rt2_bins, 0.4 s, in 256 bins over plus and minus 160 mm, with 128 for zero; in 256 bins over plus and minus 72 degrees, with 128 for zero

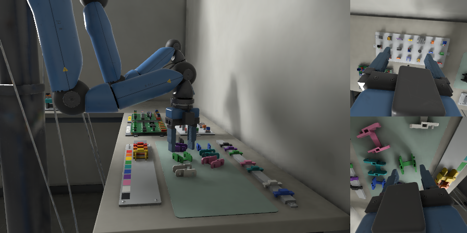R 423 -115 43, 0 0 -100, -90 -44 0, 59. L 492 391 182, 39 16 -91, 3 -99 -16, 94. Base. Camera 368 -916 278, 4 98 -17, 100 -4 2

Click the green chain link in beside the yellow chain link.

0 129 128 127 128 128 128 95 128 128 128 128 128 128 0 128 128 128
